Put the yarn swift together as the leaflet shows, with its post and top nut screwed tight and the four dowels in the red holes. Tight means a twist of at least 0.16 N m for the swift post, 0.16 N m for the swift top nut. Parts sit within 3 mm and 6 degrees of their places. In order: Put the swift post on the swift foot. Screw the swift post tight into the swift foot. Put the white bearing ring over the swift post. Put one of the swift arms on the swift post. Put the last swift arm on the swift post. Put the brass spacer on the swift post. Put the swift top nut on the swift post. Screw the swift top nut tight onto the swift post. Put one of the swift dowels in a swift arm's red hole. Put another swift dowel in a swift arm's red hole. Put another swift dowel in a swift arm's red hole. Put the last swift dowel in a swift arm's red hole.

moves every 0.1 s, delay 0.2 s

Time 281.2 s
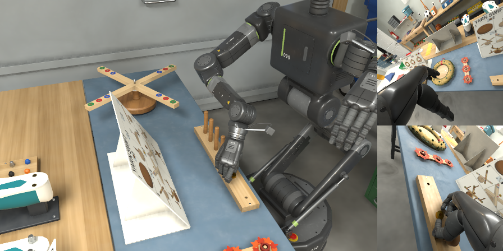C535 R537711466500600499456500410014t517527606i517567607m506543574r490540566l479539560e520657564 L591620410500600500570500572096t515512623i521394624m504394625r487393622l472396602e673615430

Rt500502501i500496501
Rt500503501i500496501
Rt501500500i500500501
Rt501502499i501498499m500500498r500500498l500500498
Rt501503498m500500497r500500497
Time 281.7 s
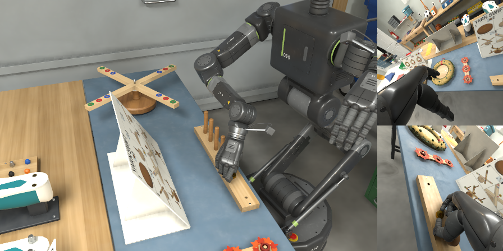C535 R537711467500600499456500410009t517529607i518563608m506543574r490540566l479539560e520657564 L591620410500600500570500572096t515512623i521394624m504394625r487393622l472396602e673615430

Rt500504499i500496499m500500497r500500497l501500497
Rm500500497r500500497
Rm500500497r500500497l501501497
hold
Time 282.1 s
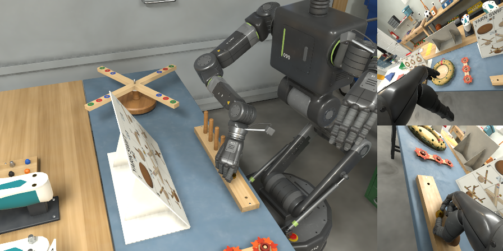C535 R537711467500600499456500410008t518530606i518563607m506543571r490540563l479539558e520657564 L591620410500600500570500572096t515512623i521394624m504394625r487393622l472396602e673615430

Rm500500497r500500497l500500498
R500500502t501505498i501494498m500500497l500500498
R500497502i501493498m500500497r500501498
R500491502t500506497i501492497m500500497r500501498l500501498
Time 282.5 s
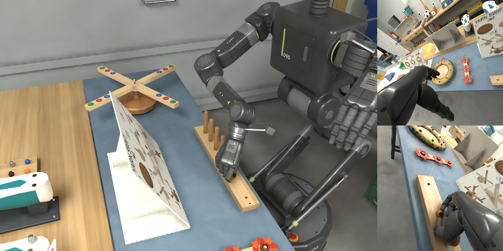C535 R537711467500600499456499410008t517530606i518563607m506543568r490540560l479540555e520657564 L591620410500600500570500572096t515512623i521394624m504394625r487393622l472396602e673615430

R499483501t500505498i501493498m500501498
R499472501t500503498i501496498m500501498r499501498
R499459502t500502499i501496499m500501500r499502499l500501500e491479496
R495450506m500500501r500501500e487473500
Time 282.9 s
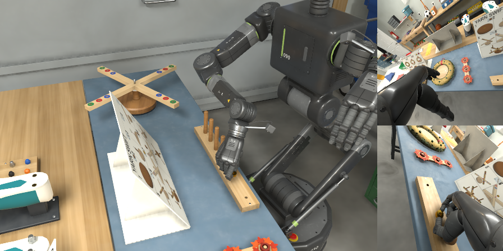C535 R537708467500600500456500410008t518530606i518562608m506544564r491541558l479540552e519656564 L591620410500600500570500572096t515512623i521394624m504394625r487393622l472396602e673615430

R490448513t499503499r500500501l500500501
R483452521501499499500i501495497r500500501
R477459530501498499500t500504498i501494497r500501500l500500499
R471470537500498500500t501505498i501493497m500501499r500501499
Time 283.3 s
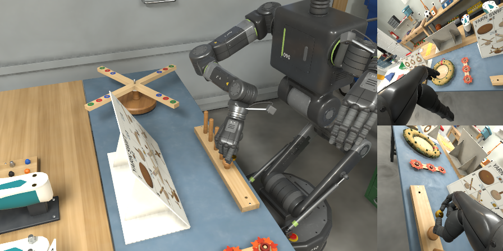C535 R535689469500600500456500410008t518531607i518563608m506544565r490542557l478541552e514647565 L591620410500600500570500572096t515512623i521394624m504394625r487393622l472396602e673615430

R467480541500498500500t501506497i501493497r500501498e481488544
R465488544500498500500t500507497m500500498e484490548
R464492545500498500500m500500499
R465495545500497500500t500505498
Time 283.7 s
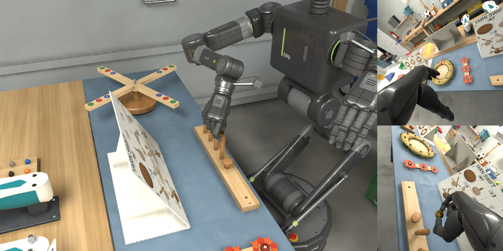C535 R524676483500600500458500409008t518530607i518562608m506545564r490543557l478541551e506640579 L591620410500600500570500572096t515512623i521394624m504394625r487393622l472396602e673615430

R465495545t500503498i501496498
R464494545501498500500i500496498m500500501r500500501l501500501
R465494544501498500500m500499502
R464495545500498500500t500502499r500499502e504490547
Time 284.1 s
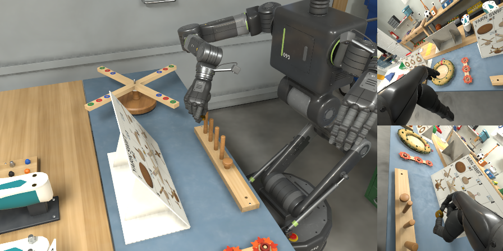C535 R509674502500600500461500408008t517531607i518562608m506545563r490543556l478541551e502638601 L591620410500600500570500572096t515512623i521394624m504394625r487393622l472396602e673615430

R465495545500498499500m500500502l500500501e507489546
R464495545500498499500
R464494545500498500500
R464495546500498500500
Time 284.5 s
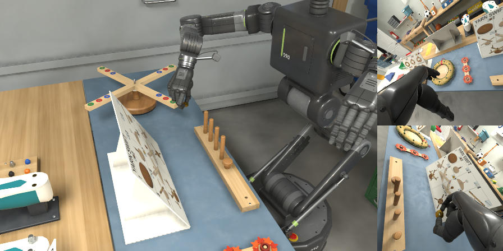C535 R495672520500600500464500407008t517531607i518563608m506544565r490542558l479541552e504635621 L591620410500600500570500572096t515512623i521394624m504394625r487393622l472396602e673615430

R465495545500498500500
R464495545500498500500
R464495544500497500500
R465495544
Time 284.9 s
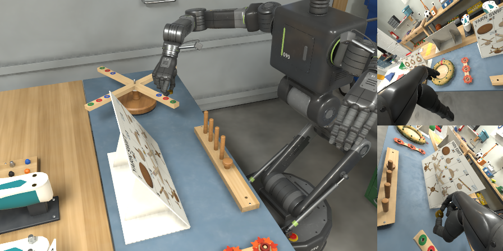C535 R480670539501600500467500406008t517531607i518563608m506545566r490542558l478541553e509632636 L591620410500600500570500572096t515512623i521394624m504394625r487393622l472396602e674615431

R464495545501498500500
R465495545501498500500e506493512
R464495545500498500500e504492509
R464495545500498500500t500503499i501495498
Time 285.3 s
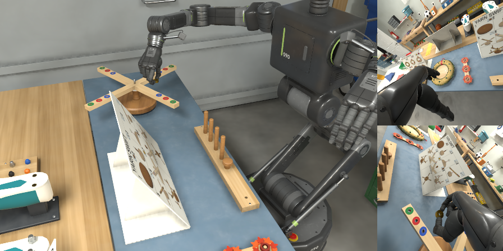C535 R465668557501600500470500405008t517531607i518563608m506545566r490542558l478541553e513630644 L591619410500600500570500572096t515512623i521394624m504394625r487393622l472396602e674615431

R465494544500497501500t500504498i501494497m500500499r500500499
R466499543t500503499i501495498m500500498r500501499l500500499
R469508539501498500500t500504498
R477518530t500505498i501494497r499501499
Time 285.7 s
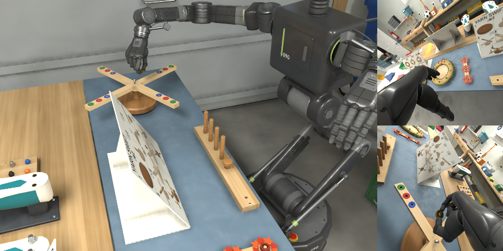C535 R450666576501600500473500404008t517530607i518562608m506545566r490542558l478541553e514628647 L591619411500600500570500572096t515512623i521394624m504394625r487393622l472396602e673616430

R489524515i501493497m500500499r499500499
R496522505i501494497l500501499
Rt500502499i501496499
R501501500m500500501l501500501
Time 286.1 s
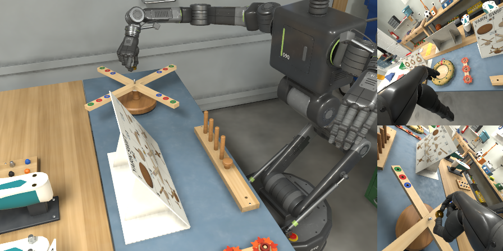C535 R441672588501600500475500403008t517530607i518562608m506545564r490543557l478541552e513630644 L591619411500600500570500572096t515512623i521394624m504394625r487393622l472396602e673616430

R501499500i501496498m500500502r500500501
Rl501499502
R500501500
R500508499499500500500
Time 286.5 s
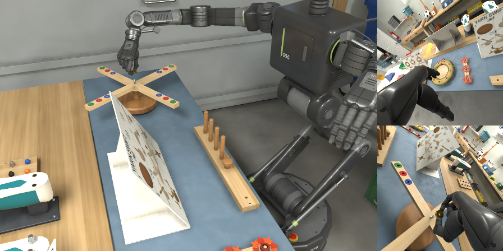C535 R441675588501600500475501403008t517530607i518562608m506545564r489543557l478542552e513631644 L591619411500600500570500572096t515512623i521394624m504394625r487393622l472396602e673615430

R500516499498500500500m500499501r500499501
R500517499498500500500
R500512500
R500505500
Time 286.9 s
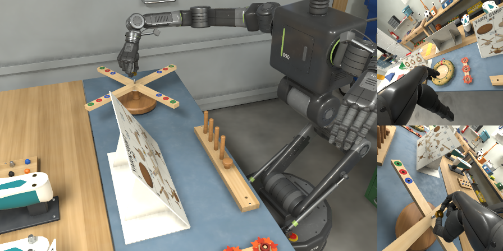C535 R441679588501600499475499403008t517530607i518562608m506544565r490542558l478541553e513632644 L591619410500600500570500572096t515512623i521394624m504394625r487393622l472396602e673616430

R500501500
hold
hold
hold
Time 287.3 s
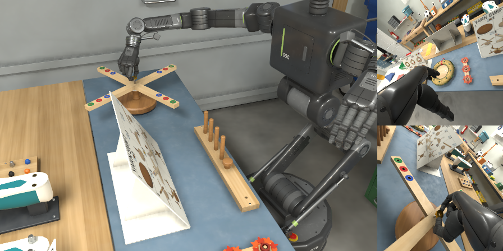C535 R440682588501600498475498403008t517530607i518562608m506544566r490542559l478541553e513634644 L591619411500600500570500572096t515512623i521394624m504394625r487393622l472396602e673615430

hold
R501499500
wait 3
R500501500
R500502500501500500500
R500503500
R500504500
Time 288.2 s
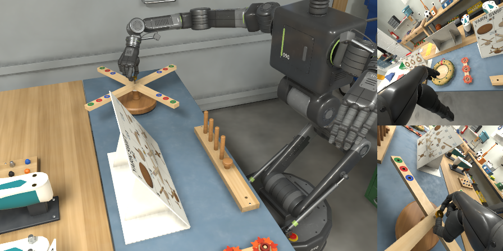C535 R441682588501600498475499403008t517530607i518562608m506544566r490542559l478541553e513634644 L591619411500600500570500572096t515512623i521394624m504394625r487393622l472396602e673615430

R500506500
R500507500
R500509500
R501509500
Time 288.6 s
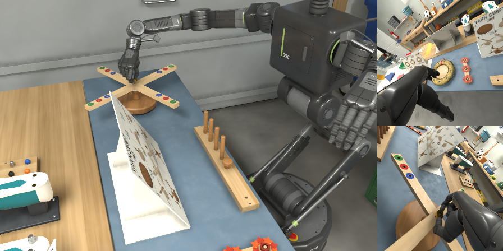C535 R440685588501600499475499403008t517530607i518562608m506544566r490542559l478541553e513635643 L591619411500600500570500572096t515512623i521394624m504394625r487393622l472396602e673616430

R501506500
hold
hold
hold
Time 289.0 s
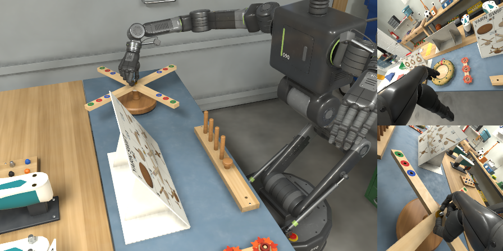C535 R441688588501600499475499403008t517530607i518562608m506544566r490542559l478541553e513636643 L591619411500600500570500572096t515512623i521394624m504394625r487393622l472396602e673616430

Rt500501499i500498499
Rt501500500i500499500
Rt500499500i500501500
Rt500498500i500502500
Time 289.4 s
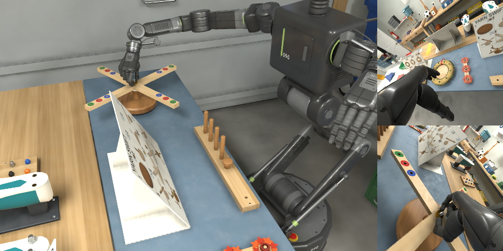C535 R441688588501600499475499403008t517530607i518563608m506544566r490542559l478541553e513636643 L591619411500600500570500572096t515512623i521394624m504394625r487393622l472396602e673616430

Rt499497500
Rt500497500i500503499
Rt499495500i499506500m500500503r500500502l500500502
Ri499505500m500500505r500499505l500500503
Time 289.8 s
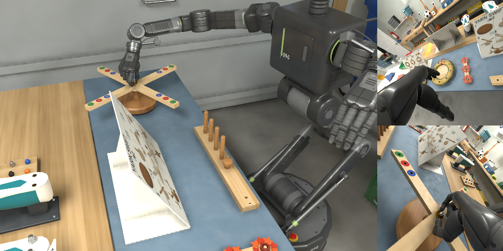C535 R441688588501600499475499403012t517527607i518565608m506544566r490542559l478541553e513636643 L591619411500600500570500572096t515512623i521394624m504394625r487393622l472396602e673616430

Rm500500506
Rm500500505r500498503
R500495500r500500502l500500502
R500488500r500500502
